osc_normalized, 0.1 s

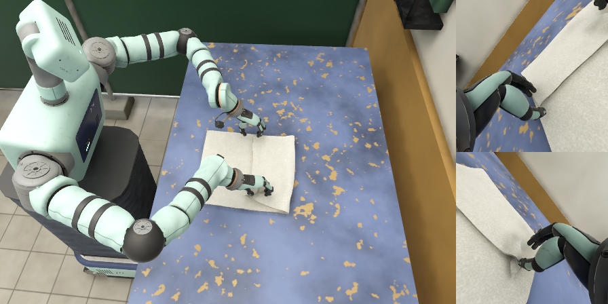R 634 -89 35, 21 1 -98, 97 8 21, 31, tips 13 18 104, 17 61 105, 3 62 105. L 602 137 41, 3 0 -100, -100 1 -3, 35, tips 13 -16 104, 18 -63 105, 4 -63 105. Base. Camera 612 -588 979, -8 56 -82, 100 8 -4

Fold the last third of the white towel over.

[0.000, -0.005, -0.004, 0.012, -0.002, -0.035, 0.02, -0.001, -0.037, 0.000, 0.000, 0.031, 0.000, 0.000, 0.025, 0.000, 0.020, 0.001, -0.035, 0.000, 0.000, 0.000, 0.12, 0.000, 0.000, 0.000, 0.000, 0.000, 0.000, 0.000, 0.000, 0.000, 0.000, 0.000, 0.000]
